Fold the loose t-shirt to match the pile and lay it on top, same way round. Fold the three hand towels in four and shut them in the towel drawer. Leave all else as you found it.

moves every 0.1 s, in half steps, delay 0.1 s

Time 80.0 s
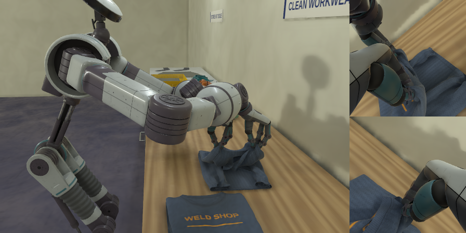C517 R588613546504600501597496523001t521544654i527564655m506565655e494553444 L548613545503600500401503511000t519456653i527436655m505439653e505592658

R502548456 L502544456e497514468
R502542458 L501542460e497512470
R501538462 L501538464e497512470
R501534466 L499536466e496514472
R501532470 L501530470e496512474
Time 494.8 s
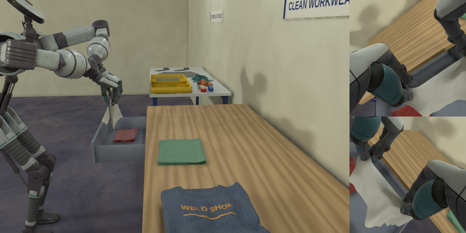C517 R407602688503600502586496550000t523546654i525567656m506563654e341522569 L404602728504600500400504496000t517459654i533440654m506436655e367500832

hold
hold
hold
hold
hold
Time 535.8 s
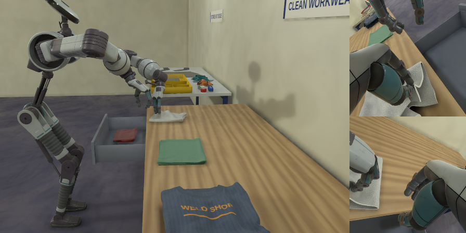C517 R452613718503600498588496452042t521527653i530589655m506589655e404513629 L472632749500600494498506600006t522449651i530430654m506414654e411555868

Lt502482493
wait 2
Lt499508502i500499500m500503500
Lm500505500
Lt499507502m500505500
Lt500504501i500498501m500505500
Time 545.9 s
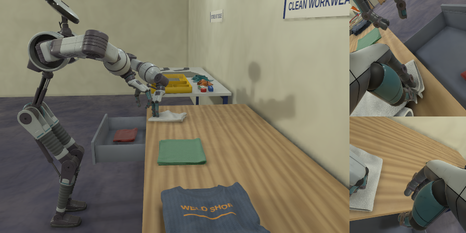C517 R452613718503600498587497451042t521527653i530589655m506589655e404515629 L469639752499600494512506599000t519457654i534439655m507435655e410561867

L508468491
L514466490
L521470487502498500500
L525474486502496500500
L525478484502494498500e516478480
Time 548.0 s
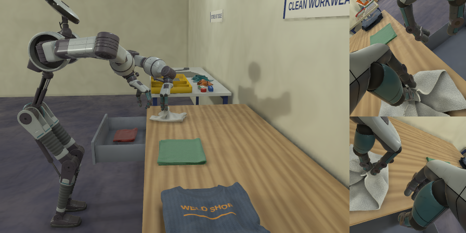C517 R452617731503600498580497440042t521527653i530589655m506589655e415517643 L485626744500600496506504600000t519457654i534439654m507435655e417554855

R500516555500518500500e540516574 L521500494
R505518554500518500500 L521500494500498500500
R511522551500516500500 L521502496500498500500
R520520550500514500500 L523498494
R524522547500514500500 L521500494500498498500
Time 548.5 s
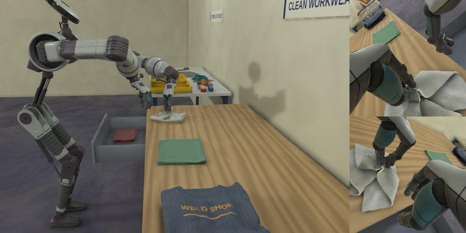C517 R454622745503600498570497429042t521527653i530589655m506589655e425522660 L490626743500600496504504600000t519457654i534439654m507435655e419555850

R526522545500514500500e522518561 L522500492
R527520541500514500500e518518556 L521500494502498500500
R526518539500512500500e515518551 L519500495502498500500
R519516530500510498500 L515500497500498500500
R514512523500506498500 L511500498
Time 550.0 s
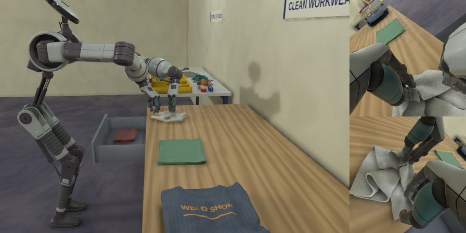C517 R467633757502600497569496428032t522533652i530585654m506586654e431531677 L497626741500600496502504600000t519457654i534439654m507435655e421555844

R513512498502488500500
Ri500502501
hold
Rm500500499
hold
R500508500e501498506
R500516500
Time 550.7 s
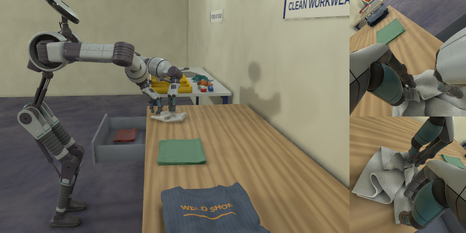C517 R469635757502600498574497433036t522530653i530586655m506586654e431531675 L497626741500600496502504600000t519457654i534439654m507435655e421555844

R500522500
R500526500
R500524500
R500520500
R500512500
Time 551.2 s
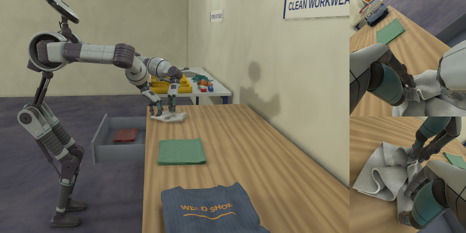C517 R469640757502600498574497433036t522530653i530586655m506586654e431534677 L497626741500600496502504600000t519457654i534439654m507435655e420555844

hold
Rm500500501
hold
Rt500501500i500498500m500499500
Rt500504500i500494500m500496500
R500506500m500495500
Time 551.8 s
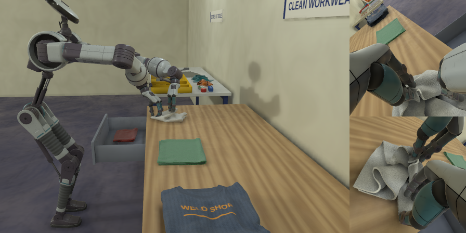C517 R469641757502600498574497433035t521530653i530585655m506586654e431535677 L497626741500600496502504600000t519457654i534439654m507435655e420555844

Rt500504500i500494500m500495500
Rt501504500i500494500m500495500
Rt501504500i500494500m500495500
Rt501504500i500493500m500495500
Rt500504500i500493499m500495500
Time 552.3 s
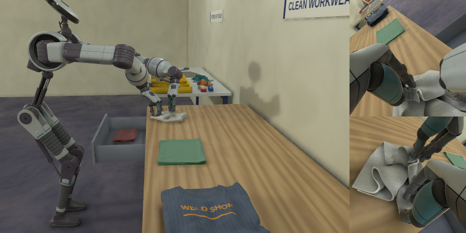C517 R469641757502600498574497433022t521535653i530577655m506578655e431535677 L497626741500600496502504600000t519457654i534439654m507435655e420555844

Rt500505500i500492499m500495500
Rt500505500i500493499m500494500
Rt500505500i500494500m500494500
Rt500505500i500494500m500494500
Rt500505500i500494500m500494500
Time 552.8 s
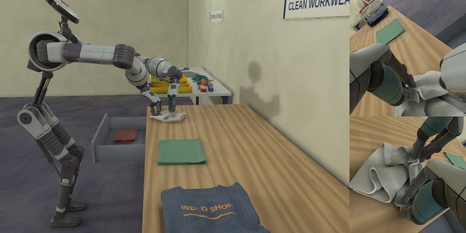C517 R469641757502600498574497433008t521540653i530568655m506570655e431535677 L497626741500600496502504600000t519457654i534439654m507435655e420555844

Rt500506500i500493499m500494500
Rt501506500m500494500
Rt501507500m500495500
Rt501509498i500493498m500497499
Rt502519494i499486495m500494497
Rt504529489i498481492m501490495
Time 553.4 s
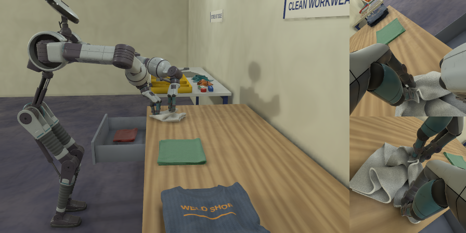C517 R469640757502600498574497433000t521544654i530564655m506563655e431534677 L497626741500600496502504600000t519457654i534439654m507435655e420555844

Rt504530488i498480491m501490495
hold
R496500497 L500496500
R494492497 L502490500
R491482496e500482498 L502484500
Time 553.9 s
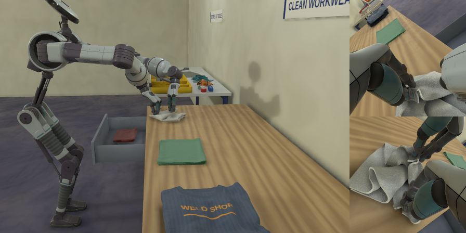C517 R469640757502600498574497433000t520552652i532559654m506557653e431535677 L497625741500600496502504600000t519457654i534439654m507435655e420555844

R491474496i497484493 L500480500e503482505
R491470496 L500478500
R489472496 L500476500
R491476496 L498482500
R492478497 L500484500
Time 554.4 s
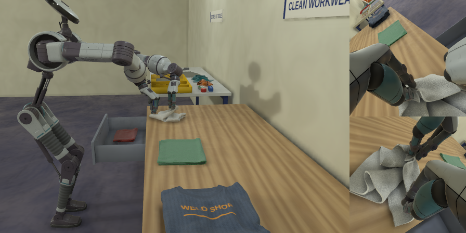C517 R466634756502600498574497433000t519551652i528561654m506558653e430530674 L497620741500600496502504600000t519457654i534439654m507435655e421552845

R496486497
L500496500
Rt503504499i502498499m500505501
Rt502501499i502501499m499506501
Rt502500499i502503500m499506501
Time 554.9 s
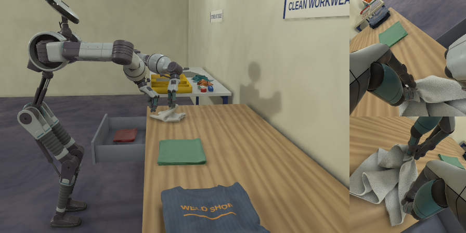C517 R465631755502600498574497433000t519550652i529561654m506560653e430529673 L497618741500600496502504600000t519457654i534439654m507435655e421551845

Rt502500499i501504500
Ri501507502
R495496495500496500500t502497500i501509502m500505501 L500496502
R490492486500490500500t502486501i501520502m500514501 L499488506
R484486475500484498500t501476502i501529501m501518501 L496478509
R481482468500480500500t500479501i500524500m501521500e484474454 L494474513
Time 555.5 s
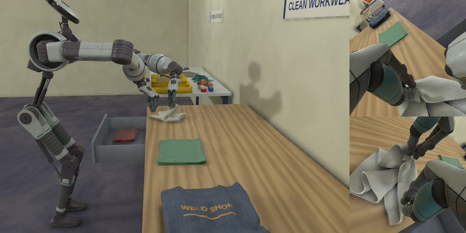C517 R465631754502600498576497436005t520544652i531567656m505570655e429528671 L497617742500600496502504600000t519457654i534439654m507435655e421550846

R476476461500476500500t500488500i499516499e478466443 L493468515
R473474457500474500500i499505499m500508500e471466432 L493464517
R472472450500470500500t501499500m500503500e463466422 L492460523
R471474446500466502500t501500500e455468413 L487460526
R479474449502464500500t501501500e449470412 L484460536500498500500
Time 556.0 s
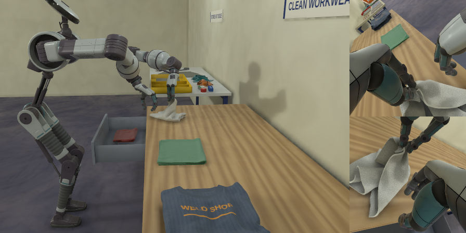C517 R458625744504600498589496454048t520523653i530592655m506591655e423520656 L495609746500600496502504600000t519457654i534439654m507435655e420546852

R484484454502464500500i500499500 L477468541
R490488464502464500500e447498420 L472476546500496502500e478482555
R495492469500462502500e443516419 L471482548500496502500e476482557
R498494467500462502500e443518423 L469486549e474486556
R500496467502464500500e440518426 L467488549500498502500e472492556
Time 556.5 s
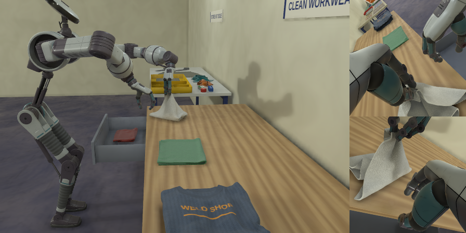C517 R455620733504600499599496486047t521524653i530591655m506591655e410517635 L489601757501600496499504600000t519457654i534439654m507435655e415540865

R502494468502464500500e437522430 L467486549500496500500
R502496466502464500500 L469486549
R502496468502464500500 L469488549500496502500
R503498470502464500500e444506449 L469490549
R504498476502464500500e449516456 L469498551500498502500
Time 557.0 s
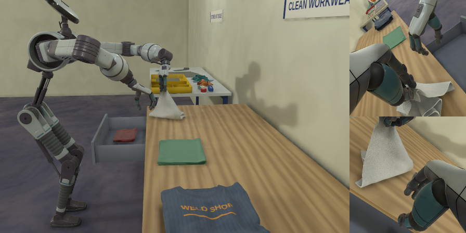C517 R454619725503600500598497519046t521524653i530591655m506592655e394520618 L481598769501600496497504600000t519457654i534439654m507435655e407538879

R503500480502464500500e456512464 L471504552
R505498485502464500500e466504474 L471512550502498502500
R508496487502464500500e471504479 L473516550
R507500493502464502500e482502487 L473524550
R509498497500464500500e491498494 L477522549
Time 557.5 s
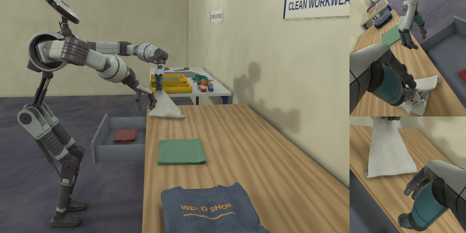C517 R455619720503600501587497550046t521524653i530591655m506592655e384522610 L473600782500600497495503600000t519457654i534439654m507435655e398539891

R509500504500464500500e500498500 L475528548
R511500508502464500500e504504503 L475528550
R510500510502466502500e509504506 L475526548
R511500508500468500500e514498511 L477526549
R509500508500472500500 L479532549
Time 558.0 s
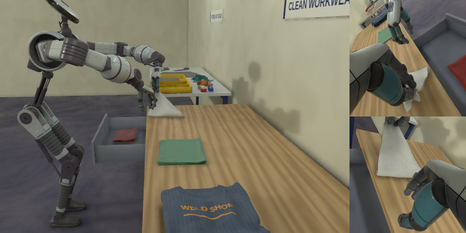C517 R458618721502600503567497575046t521524653i530591655m506592655e384522610 L467606795500600496495504600000t519457654i534439654m507435655e389541900

R509498508500476500500 L485530548
R505502505500480500500 L490534547e472510521
R504502503500484500500 L494538546e474510518
L494538544e477510516
R500500502500496502500 L497536542e479512515
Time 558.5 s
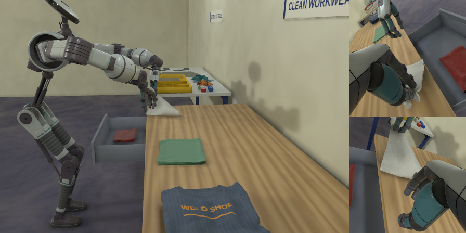C517 R460618723502600503550496587046t521524653i530591655m506592655e387521612 L463614807500600496495504600000t519457654i534439654m507435655e381544906

L495534538e482512511
L498530534e484510509
L499524530
R500502498 L497526526
L498518520
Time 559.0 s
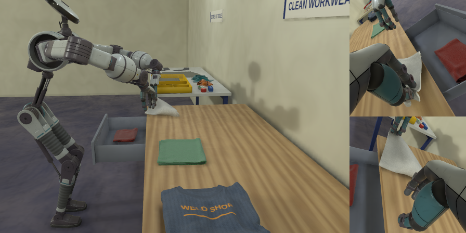C517 R460619723501600503548497588046t521524653i530591655m506592655e388521613 L462623817500600497495503600000t519457654i534439654m507435655e377547909

L499514518
L498508512
L499504504
hold
hold
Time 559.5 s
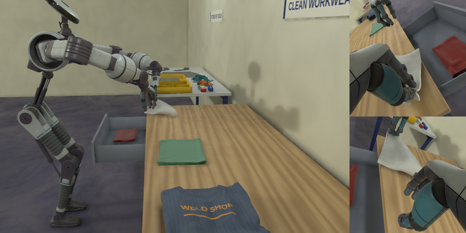C517 R460618723501600503548497588046t521524653i530591655m506592655e388521612 L462626821500600497495503600000t519457654i534439654m507435655e375549910

hold
hold
L492492499
L484484497
L474476495
L467470494
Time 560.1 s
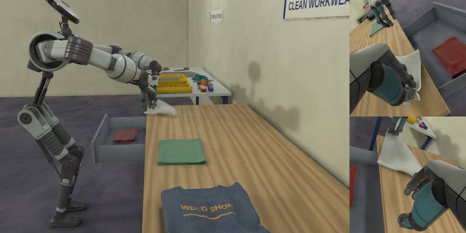C517 R460618723501600503548497588046t521524653i530591655m506592655e388521612 L461625820500600497495503600000t519457654i534439654m507435655e374548911

L463466493e476478518
L463464491e476478518
L461464489e479478517
L462464487
L464464485
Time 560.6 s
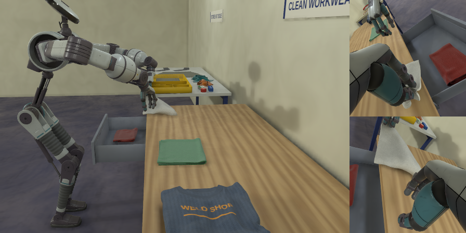C517 R460619723501600503548497588046t521524653i530591655m506592655e388521612 L451616818500600497495503600000t519457654i534439654m507435655e368543915

L464464484
L465464482
L467464480
L467468478
L469468480
